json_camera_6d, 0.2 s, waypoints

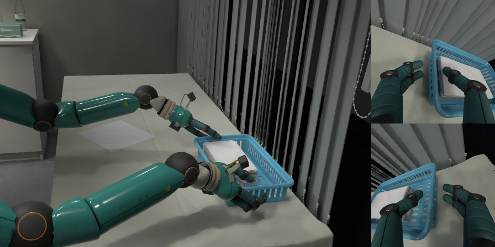R 160 153 981, 72 26 65, 30 72 -62, 39, tips 0 -29 146, 12 27 146, -12 27 146. L 85 37 1257, 86 49 14, 18 -4 -98, 38, tips 0 28 145, 12 -27 146, -12 -27 146. Camera 1315, 4 -92 -38
{"right": {"position": [0.160, 0.153, 0.981], "rotation": [0.626, -0.644, -0.440, 0.302, 0.720, -0.624], "gripper": 0.039, "thumb": [0.000, -0.029, 0.146], "index": [0.012, 0.027, 0.146], "middle": [-0.012, 0.027, 0.146]}, "left": {"position": [0.085, 0.037, 1.257], "rotation": [0.474, -0.872, 0.124, 0.185, -0.039, -0.982], "gripper": 0.038, "thumb": [0.000, 0.028, 0.145], "index": [0.012, -0.027, 0.146], "middle": [-0.012, -0.027, 0.146]}}

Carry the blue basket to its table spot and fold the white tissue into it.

{"right": {"position": [0.159, 0.157, 0.983], "rotation": [0.626, -0.644, -0.440, 0.301, 0.720, -0.626], "gripper": 0.030, "thumb": [0.000, -0.024, 0.146], "index": [0.012, 0.023, 0.146], "middle": [-0.012, 0.023, 0.146]}, "left": {"position": [0.085, 0.042, 1.257], "rotation": [0.474, -0.872, 0.124, 0.186, -0.039, -0.982], "gripper": 0.030, "thumb": [0.000, 0.024, 0.145], "index": [0.012, -0.022, 0.146], "middle": [-0.012, -0.022, 0.146]}}
